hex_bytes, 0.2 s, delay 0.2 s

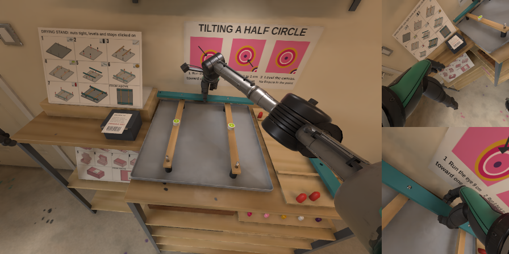R 76 408 655, 0 100 -1, 8 1 100, 34, tips 15 22 124, 24 71 125, 7 71 125, -10 43 56, -22 41 51. L -405 272 177, 1 100 0, -11 0 -99, 96, tips 15 12 123, 21 -106 124, 4 -106 125, -13 -107 122, -28 -104 102. Base. Head -15 38. Camera 490, 2 68 73, 100 -2 0

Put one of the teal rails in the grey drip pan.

7FC7E9806800800800CE3800800800800800800800800800800800800800800800800800800800800800000800800800800800800800800800800800800800800800800800800800800
